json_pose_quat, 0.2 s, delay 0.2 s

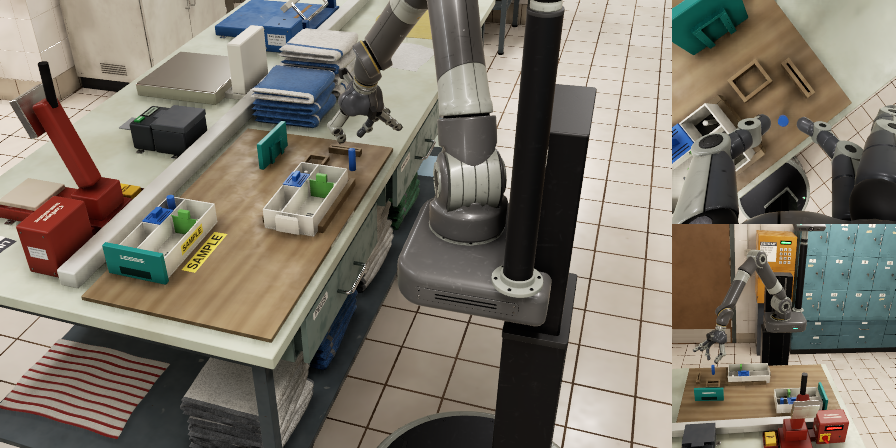R 450 -463 1003, 30 -27 -91, -67 -74 0, 35, tips 0 -30 176, 30 122 159, 0 28 178, -30 124 157. Base. Camera -147 1277 1946, 29 -78 -56, -95 -32 -5
{"arm": {"position": [0.450, -0.463, 1.003], "rotation": [0.074, 0.913, -0.352, 0.195], "gripper": 0.035, "thumb": [0.000, -0.030, 0.176], "index": [0.030, 0.122, 0.159], "middle": [0.000, 0.028, 0.178], "ring": [-0.030, 0.124, 0.157]}, "base": [0.000, 0.000, 0.000]}

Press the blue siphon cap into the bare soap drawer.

{"arm": {"position": [0.450, -0.463, 0.987], "rotation": [0.075, 0.913, -0.351, 0.195], "thumb": [0.000, -0.031, 0.175], "index": [0.030, 0.126, 0.155], "ring": [-0.030, 0.124, 0.158]}}
